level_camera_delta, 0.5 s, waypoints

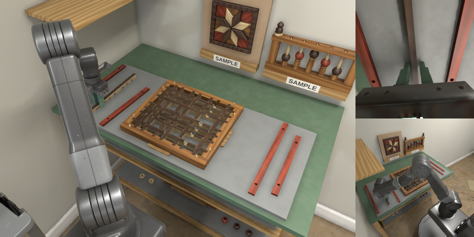R -353 805 943, 0 100 0, 86 0 -52, 22. Base. Camera 1661, -1 69 72, 100 1 0

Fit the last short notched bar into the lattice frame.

R500503500501500500478 B500500500
